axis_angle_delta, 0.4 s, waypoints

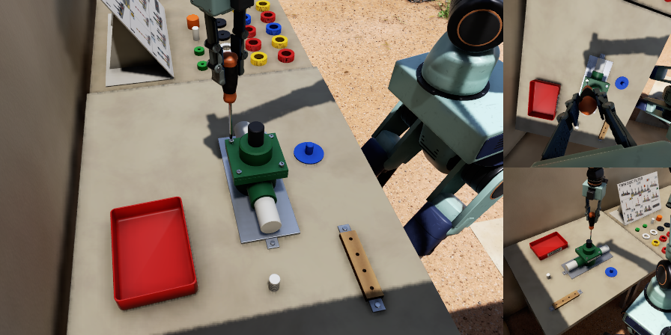R 504 -89 277, 0 0 -100, -94 -34 0, 32. Base. Camera 726 516 717, -27 -62 -74, -92 40 1

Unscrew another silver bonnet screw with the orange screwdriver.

position: -0.2 0.2 0.0; rotation: 0.00 0.00 -1.00 52.1; gripper: 2.4
base: 0.0 0.0 0.0
